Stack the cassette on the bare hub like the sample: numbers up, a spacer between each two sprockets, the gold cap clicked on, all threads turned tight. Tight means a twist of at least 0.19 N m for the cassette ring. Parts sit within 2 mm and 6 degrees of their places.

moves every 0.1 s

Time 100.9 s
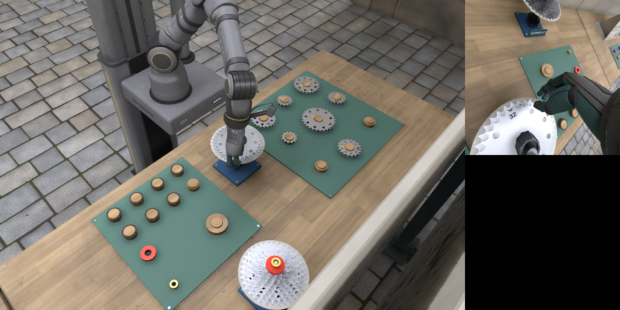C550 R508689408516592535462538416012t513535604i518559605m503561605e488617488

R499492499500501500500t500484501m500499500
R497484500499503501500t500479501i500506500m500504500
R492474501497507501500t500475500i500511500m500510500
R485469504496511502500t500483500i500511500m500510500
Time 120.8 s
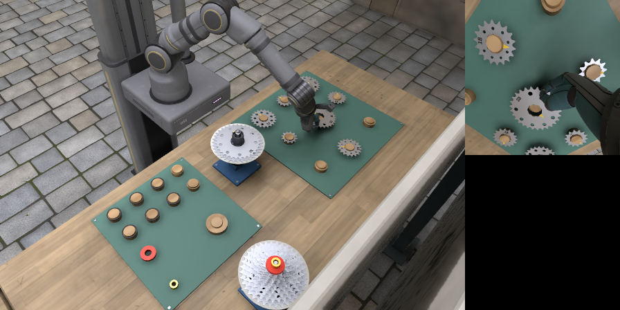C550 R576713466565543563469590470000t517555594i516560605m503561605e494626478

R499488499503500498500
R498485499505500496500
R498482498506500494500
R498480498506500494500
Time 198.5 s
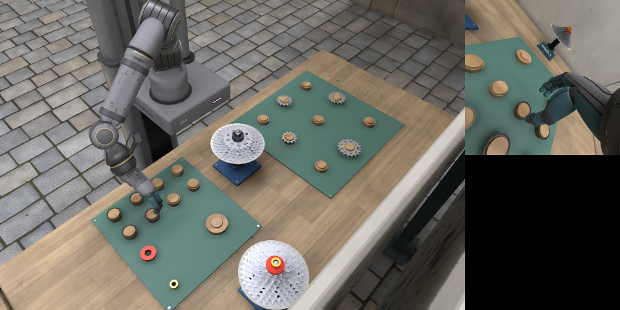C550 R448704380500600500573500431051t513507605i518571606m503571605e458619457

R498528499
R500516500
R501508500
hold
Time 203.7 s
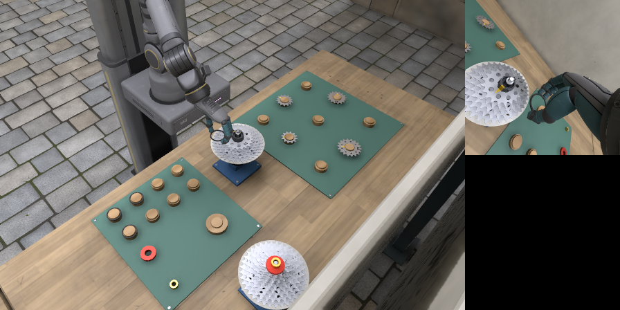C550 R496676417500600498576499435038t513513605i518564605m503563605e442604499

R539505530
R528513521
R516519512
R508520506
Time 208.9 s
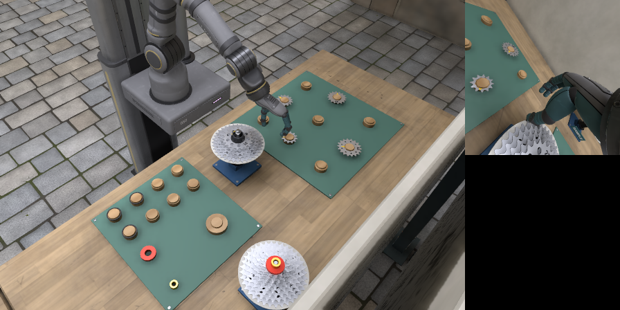C550 R535686431500600498587499451048t513509605i517569605m503570605e458605491

R568512511500485499500
R567515512500485499500
R566516511500485499500
R566518511501485499500
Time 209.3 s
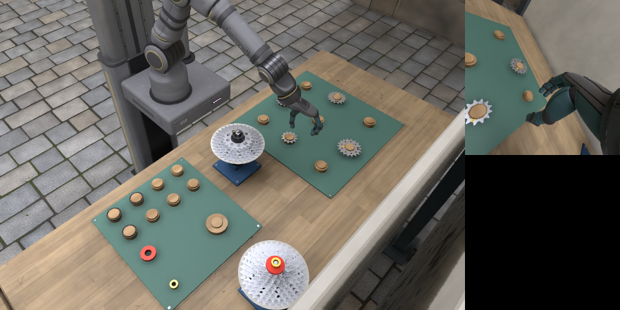C550 R554690434500600498593499464048t513509605i517570605m503570605e472610483

R565520511500485499500
R565522510500485499500
R564524510500485499500
R562526510501485499500
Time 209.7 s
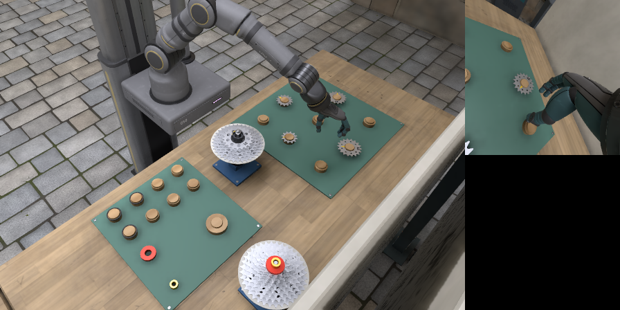C550 R579698438500600499598500483048t513509605i517570605m503570605e487620476

R559529509501485499500
R551530508500487499500
R541530506500490499500
R527526504
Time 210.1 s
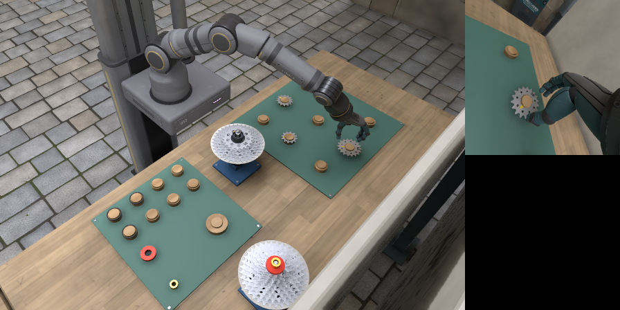C550 R595708441500600500600500497048t513509605i517570605m503570605e500637472

R516521502500497499500
R507513500
hold
hold
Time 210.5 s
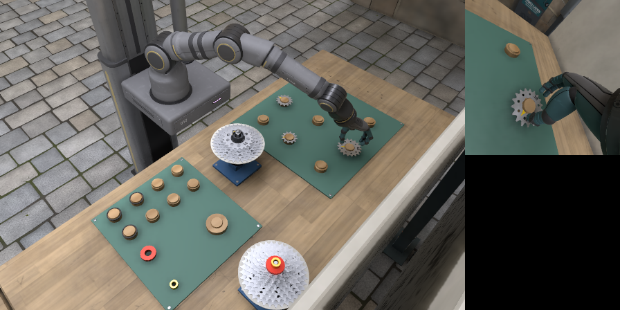C550 R598712441501600500600499498048t513509605i517570605m503570605e503644471

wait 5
R499499499
hold
hold
Ri500501500m500499500
Rt500496500i499506501m500491498
Rt500490501i497510501m500478485
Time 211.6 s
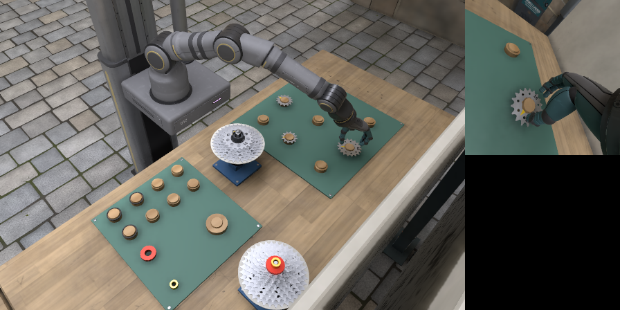C550 R598712441501600500600499498049t513507605i517573606m503565604e503644470

Rt500487500i496516499m501469466
Rt500486499i496514498m502477462
Rt500489498m501489473
hold
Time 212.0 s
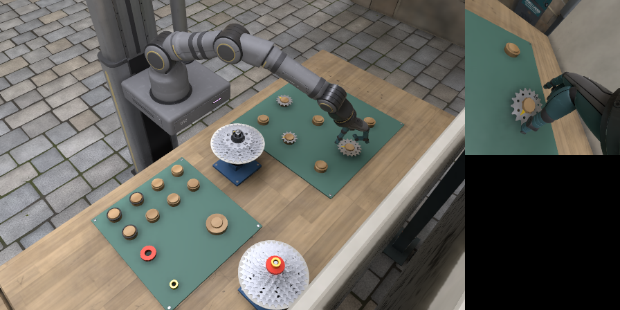C550 R598712441501600500600499498058t513491604i513587604m505537565e503644470

Rm500499496
hold
R499502500
R499506501
R499511502
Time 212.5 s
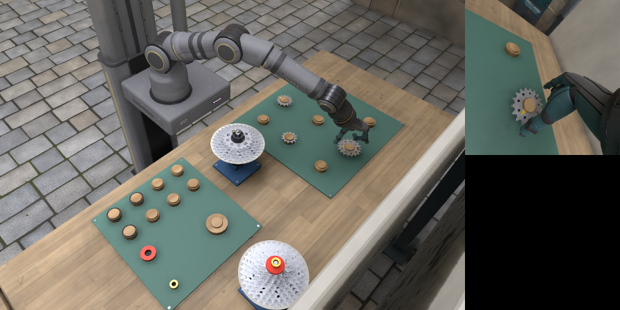C550 R598713441501600500600499498060t513489603i513587604m505537563e503644470

R499514502
R499515501
R499515500500499499500
R499511500
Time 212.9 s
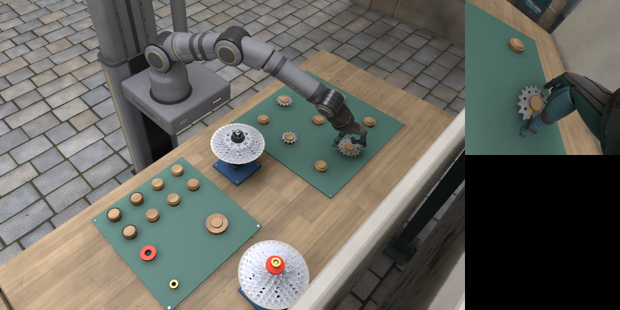C550 R598718442501600500600499499060t513489603i513587604m505537563e503646470

R499507500
R499503500500500500500
hold
hold
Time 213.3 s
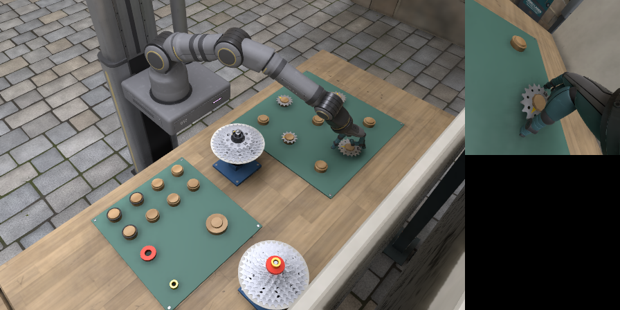C550 R598720442502600500600498499060t513489603i513588604m505537563e503646470

hold
Rt500504501i500499500
Rt500510501i500493501
Ri500489501
Rt500507501i500499500
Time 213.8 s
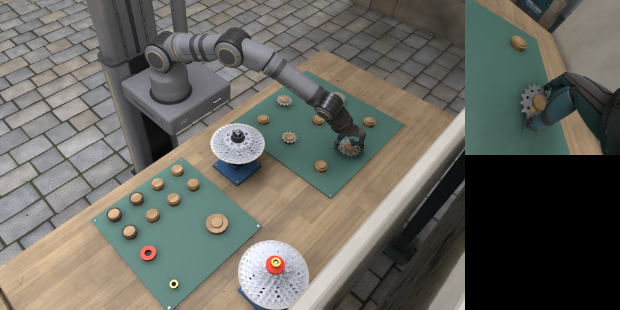C550 R598720442502600500600498499049t513497604i513581606m505537563e503647470

Rt500502500i500502499
R499499499t500505501i500499501m500500498
Rt500504501m500500497
Rt500505500i500494501
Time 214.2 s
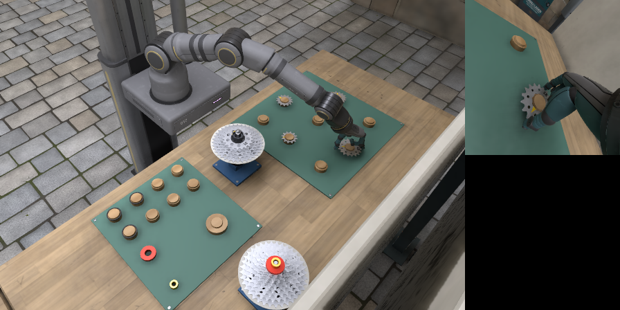C550 R598720442502600500600498499049t513499605i513584606m505537561e503647470

Rt500504500m500500497
hold
Rt500505501i500496501m500500498
hold
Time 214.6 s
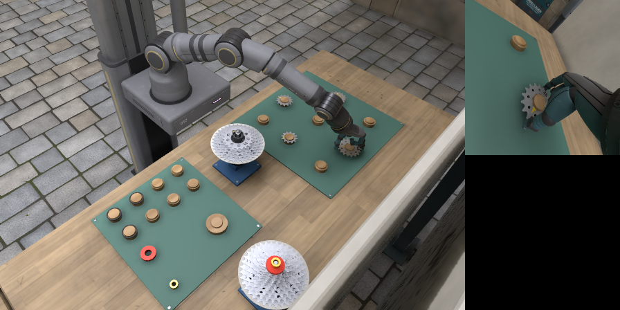C550 R598720442501600500600499499048t513498604i513583606m505537558e503647469

hold
R500495499
R500491499
R500487500
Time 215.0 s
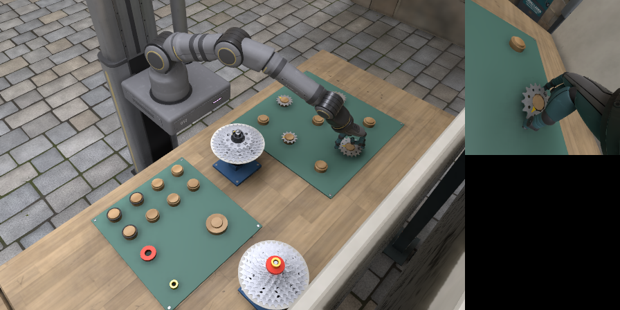C550 R598718442502600500600498499048t513499605i513583606m505537558e503646470

R499485500
R497481500500501500500
R494476499
R485468497500504500500
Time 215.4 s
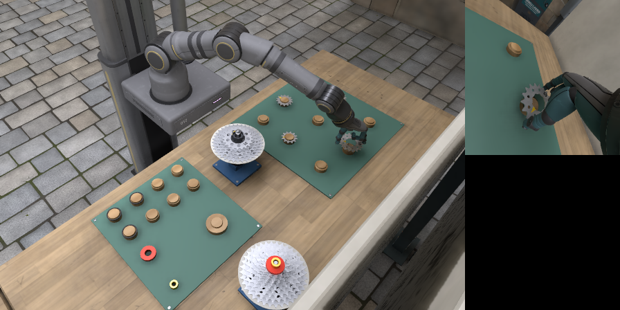C550 R597712442502600500600498498048t513499605i513583606m505537558e502643470

R475461495500506500500
R462457492500509500500
R453457491500511500500
R445460490500512500500
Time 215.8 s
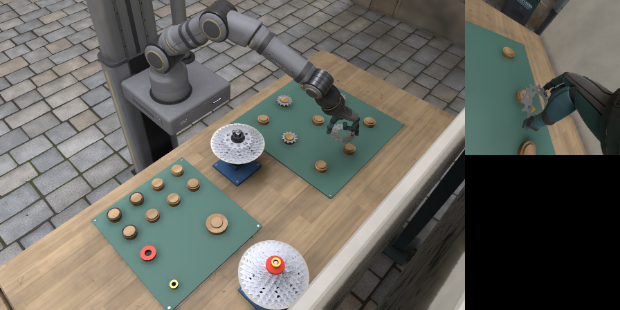C550 R585699439502600499599498488048t513499605i513583606m505537558e494628473

R441463489501512500500
R438467489501513501500
R437470488501513501500
R436473488500513501500
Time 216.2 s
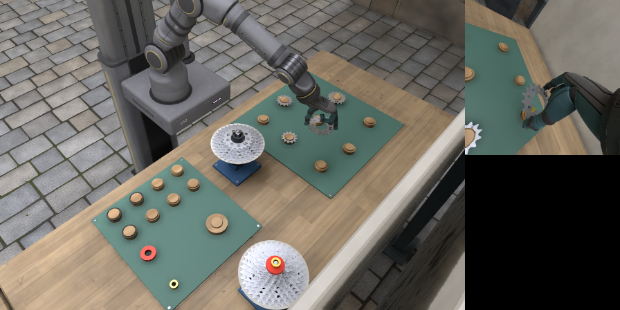C550 R565688436502600499597498474048t513499605i513583606m505537558e479614479

R435474488500512501500
R434477488500512501500
R433479488500512501500
R433482487501513501500
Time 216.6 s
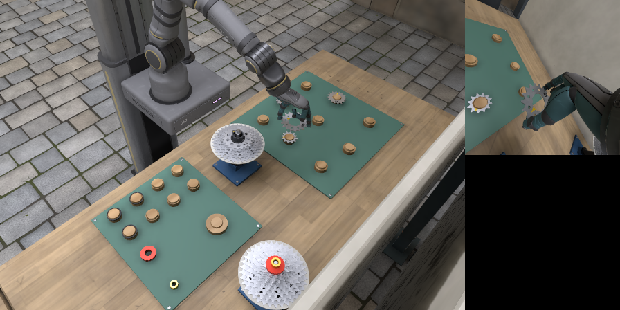C550 R544680432502600499592498461048t513499605i513583606m505537558e464607487

R432484487501513500500
R432487487501513500500
R432490487500512501500
R436496488500511501500
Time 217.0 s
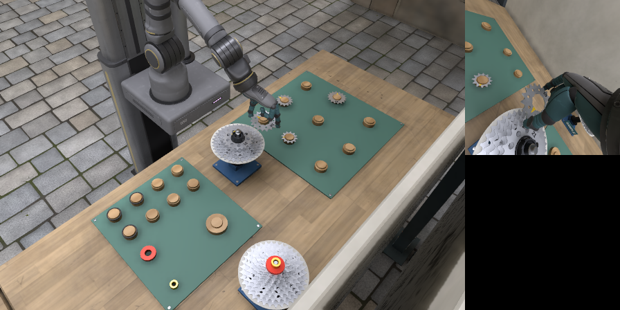C550 R522676429502600499585498448048t513499605i513583606m505537558e451604495

R443502489500509501500t499504500i501495501m500500499
R456509491500507501500
R470515493
R483518495
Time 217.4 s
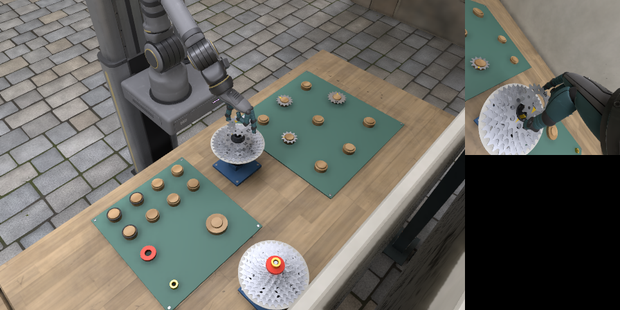C550 R508679426501600499581498442048t512498604i513582606m505537557e444604500

R492518497
R498517499
R500515499
R500510500t501505501i499496501
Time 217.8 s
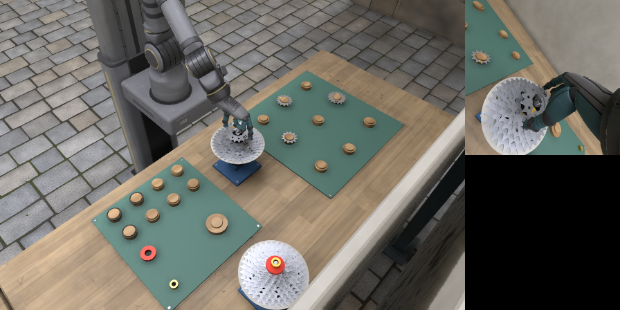C550 R507685426501600499581498442048t512498604i513582606m505537557e445604499

R500506499
hold
hold
hold
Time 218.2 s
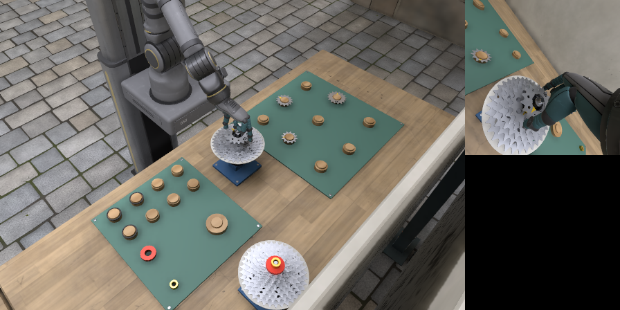C550 R507686426501600499581499442048t513499604i512583606m505537557e446604498

hold
hold
hold
R501500500
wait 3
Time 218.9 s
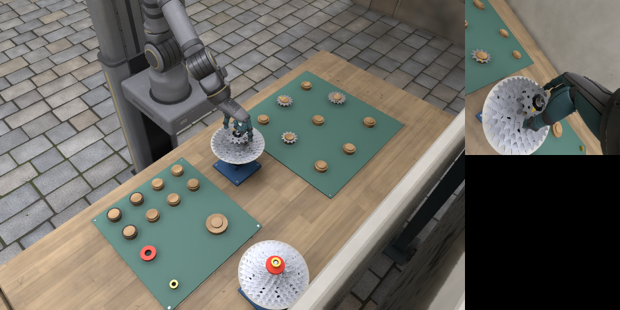C550 R507686426501600499581499442048t513499604i512583606m505537557e446604498

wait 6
R500500499501500498500
R499500499501499497500
R499501500502499497500
R499502500
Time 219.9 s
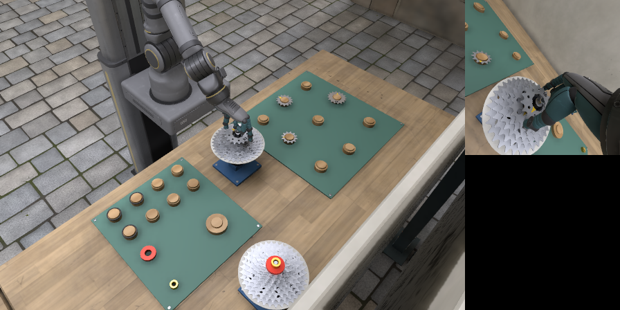C550 R507686426503600500582497442048t513499604i512583606m505537557e446604498

hold
hold
R500501500
R501501501
